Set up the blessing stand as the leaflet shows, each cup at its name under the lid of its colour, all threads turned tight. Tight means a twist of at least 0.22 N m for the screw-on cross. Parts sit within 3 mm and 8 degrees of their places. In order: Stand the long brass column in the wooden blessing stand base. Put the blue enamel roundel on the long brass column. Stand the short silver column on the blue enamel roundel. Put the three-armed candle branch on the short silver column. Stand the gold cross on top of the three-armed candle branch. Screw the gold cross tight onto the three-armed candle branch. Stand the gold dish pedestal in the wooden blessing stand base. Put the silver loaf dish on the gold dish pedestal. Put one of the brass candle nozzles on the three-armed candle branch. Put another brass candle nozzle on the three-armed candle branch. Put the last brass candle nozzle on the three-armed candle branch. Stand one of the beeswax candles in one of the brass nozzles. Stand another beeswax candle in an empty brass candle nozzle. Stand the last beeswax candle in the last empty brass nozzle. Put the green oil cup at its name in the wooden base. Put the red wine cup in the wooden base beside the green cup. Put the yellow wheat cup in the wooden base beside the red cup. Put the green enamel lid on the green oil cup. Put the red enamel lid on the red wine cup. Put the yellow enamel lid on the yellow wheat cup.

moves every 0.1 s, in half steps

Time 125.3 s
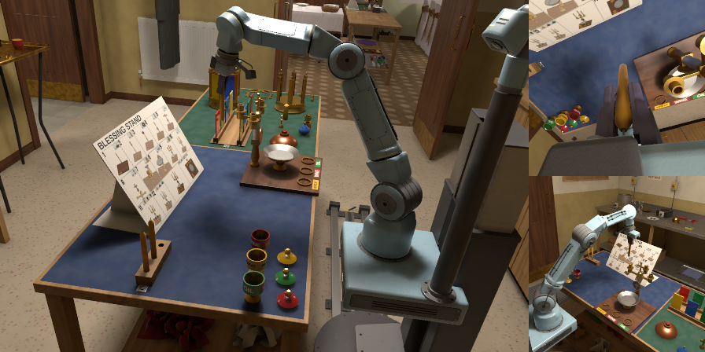C529 R470600558481598508537500593012e557567533

R537472609500508500500
R539476611500506500500
R539484613500506500500
R535492601500504500500e497526546
R529504582500504500500e501524542
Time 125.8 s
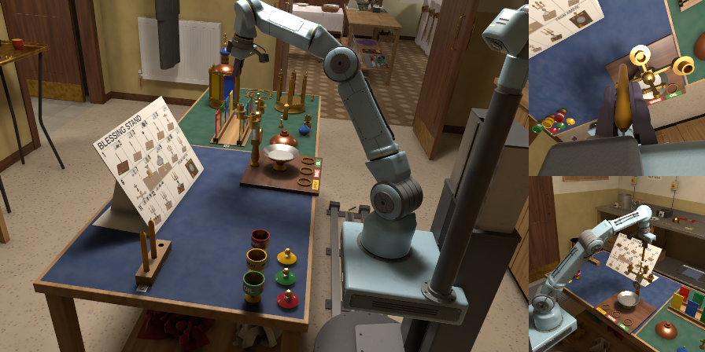C529 R480596587482598509542500591012e557572544

R520518557
R510520527502502500500
R503512510
hold
hold
hold
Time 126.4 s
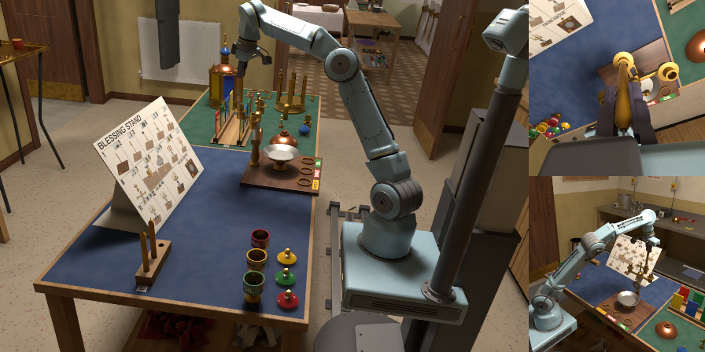C529 R482599592482598510543499590012e559574548

R500504500
R502508500
R502510500
R500512500
R500512500
